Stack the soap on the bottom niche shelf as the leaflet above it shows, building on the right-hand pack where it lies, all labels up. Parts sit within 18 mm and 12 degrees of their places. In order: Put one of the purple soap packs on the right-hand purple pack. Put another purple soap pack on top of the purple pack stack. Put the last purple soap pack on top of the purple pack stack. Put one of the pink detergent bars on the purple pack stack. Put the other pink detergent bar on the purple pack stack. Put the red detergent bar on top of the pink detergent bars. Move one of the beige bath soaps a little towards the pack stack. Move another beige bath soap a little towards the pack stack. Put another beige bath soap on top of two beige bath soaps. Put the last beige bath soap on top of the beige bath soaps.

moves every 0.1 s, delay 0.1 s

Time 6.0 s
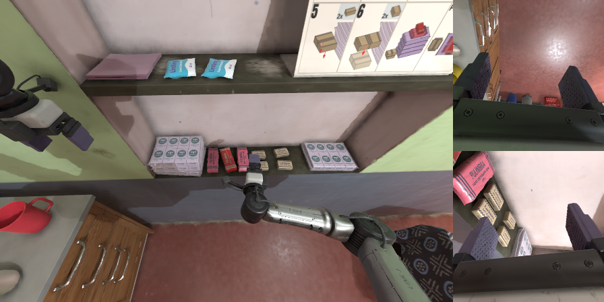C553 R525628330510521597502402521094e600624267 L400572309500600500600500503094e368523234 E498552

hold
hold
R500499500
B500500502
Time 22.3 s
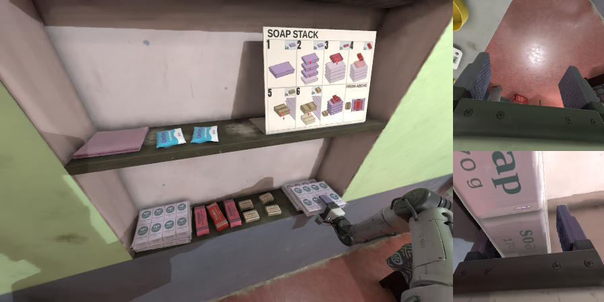C533 R622664380478500598500400500070e631587308 L373580221500600500574500567094e398531144 E458533

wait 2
R502500491
R504500482
R507500470
R508500464
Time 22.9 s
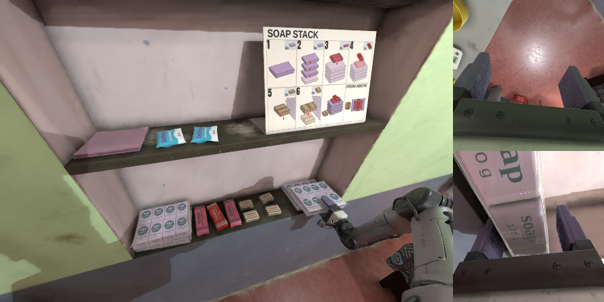C533 R624664373478500598500400500070e631585308 L373580221500600500574500567094e398531144 E458533

R507498468
R504493479
R501482491
R500473498
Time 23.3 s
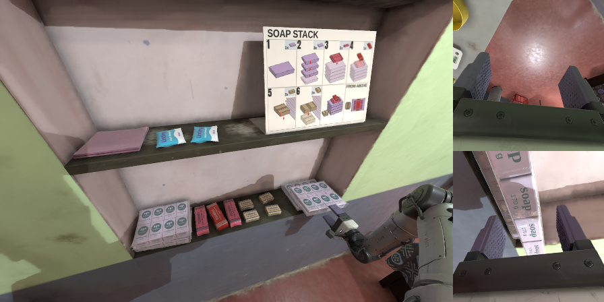C533 R625661364478500598500400500070e632580307 L373580221500600500574500567094e398531144 E458533

R499478506
R497489513
R495497522
R494499528
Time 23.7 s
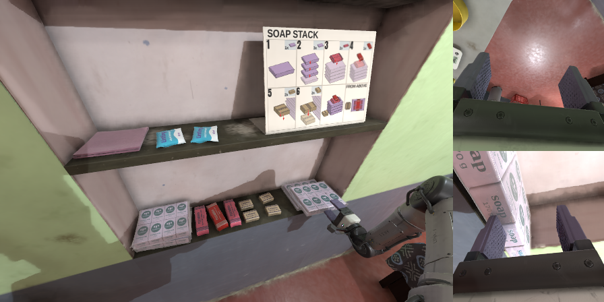C533 R625655368478501598500400501070e632575307 L373580221500600500574500567094e398531144 E458533

R493500532
R492500531
R494500524
R496499516
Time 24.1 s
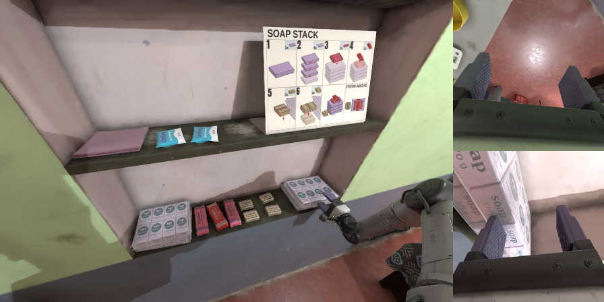C533 R622655380478500597500400500070e632578307 L373580221500600500574500567094e398531144 E458533

R498499508
hold
hold
R495496491499500500500
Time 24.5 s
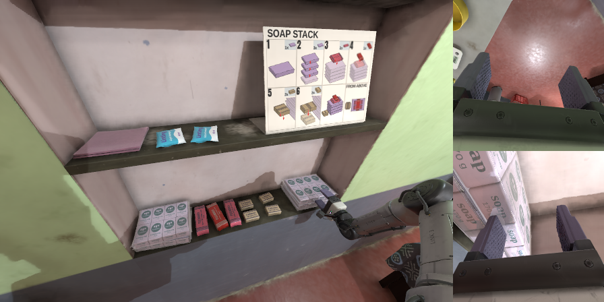C533 R621655382478501597500400501070e632578308 L373580221500600500574500567094e398531144 E458533

R487492480498500499500
R471486476496499499500e505475493
R455481479494498498500
R445476482493498498500
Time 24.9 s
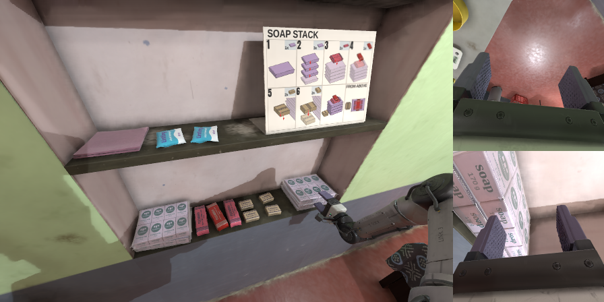C533 R611650374477506597499400506070e633569305 L373580221500600500574500567094e398531144 E458533

R440476482493497498500
R437480484494497499500
R435485488494498499500
R433492492496499499500
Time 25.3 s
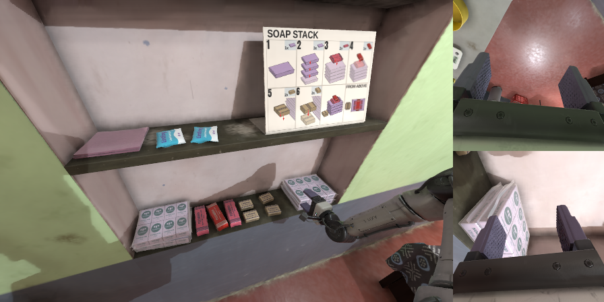C533 R586642368475516596496401515070e633564304 L373580221500600500574500567094e398531144 E458533

R432497495497499499500
R432501496497500499500
R431500497
R432500497498500500500
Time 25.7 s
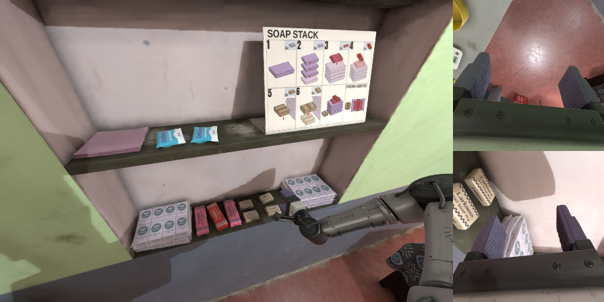C533 R558641366475520595495402519070e630579309 L373580221500600500574500567094e398531144 E458533

R432500497498499500500
R432500497497499500500
R432500497498500499500
R431500497498500499500
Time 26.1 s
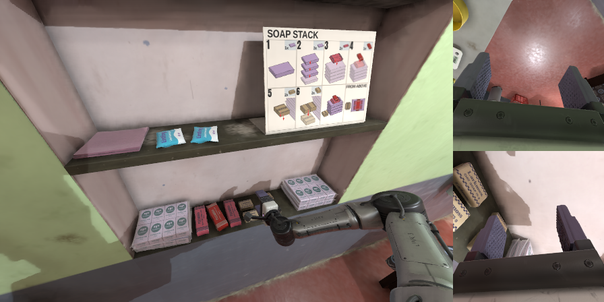C533 R530641365475523594494403523070e618601316 L373580221500600500574500567094e398531144 E458533

R431501497498500499500
R432500497498500500500e442541514
R433500496497500500500
R433500497
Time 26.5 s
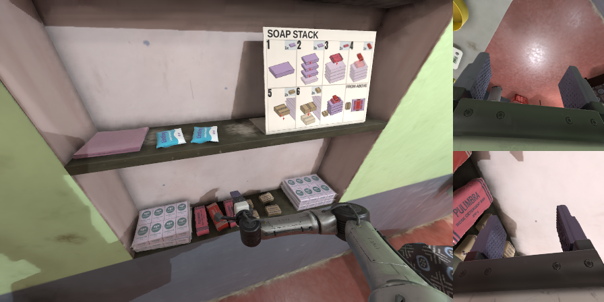C533 R502641364476527593493404526070e594619322 L373580221500600500574500567094e398531144 E458533

R432501497498500499500
R431501496498500499500
R432500496498500500500e432513500
R433502495498500500500e433508497
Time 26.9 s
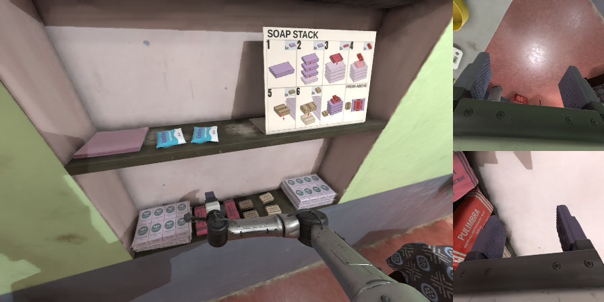C533 R474641362476530592492405529070e566628323 L373580221500600500574500567094e398531144 E458533

R433503495e433505493
R433505494
R433505494
R436505494
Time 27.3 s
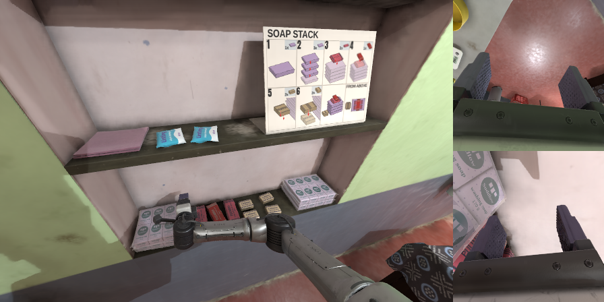C533 R446643360476531592492405530070e539629318 L373579221500600500574500567094e398530144 E458533

R440504494
R455504495
R471503497
R488502500
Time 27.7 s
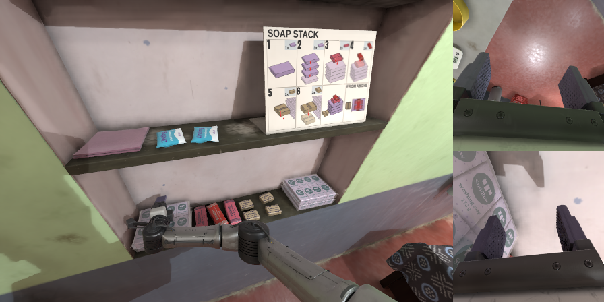C533 R426644358476531592492405530070e519627311 L373579221500600500574500567094e398530144 E458533

hold
hold
hold
hold
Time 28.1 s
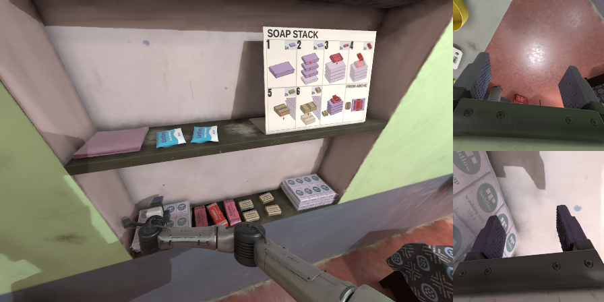C533 R425644358476531592492405530070e518627310 L373579221500600500574500567094e398531144 E458533

hold
R501501501
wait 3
R501508500
R501516500500501500500
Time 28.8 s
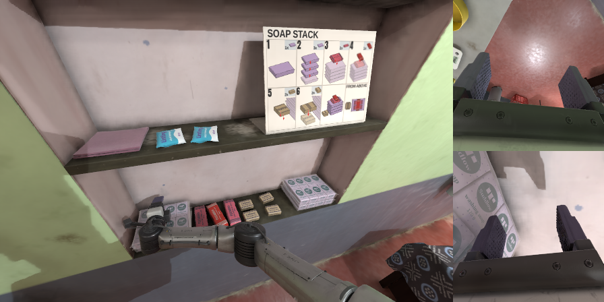C533 R426644359476531592492405530070e518627310 L373579221500600500574500567094e398531144 E458533

R502519499
R501515499500501500500 L500500500
R502513497
R503513493
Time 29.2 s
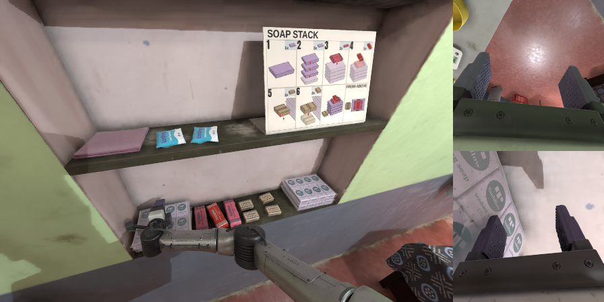C533 R426649358477530593493405529067e518629309 L373580222500600500574500567094e398531143 E458533

R505512483e505506499
R508512472e507508498
R511513464
R511513464
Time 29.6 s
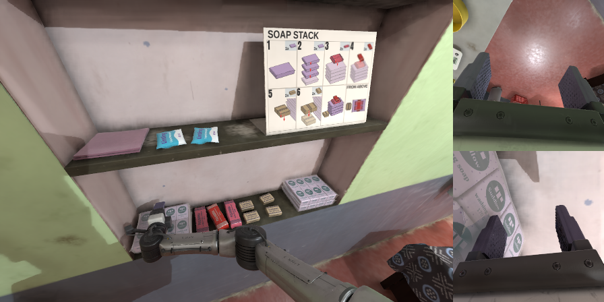C533 R428648352477528593493404528067e521631308 L373580222500600500574500567094e398531143 E458533

R509512469
R508512475
R506508483
R504503489
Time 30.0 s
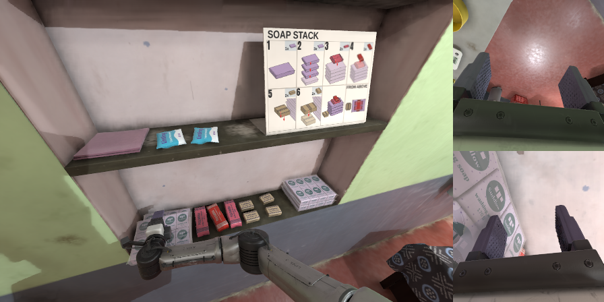C533 R430648343477528593494404527067e523634307 L373580222500600500574500567094e398531143 E458533

R503497490
R504491486499500500500
R507491471503500501500
R511495456507500502500e503510493
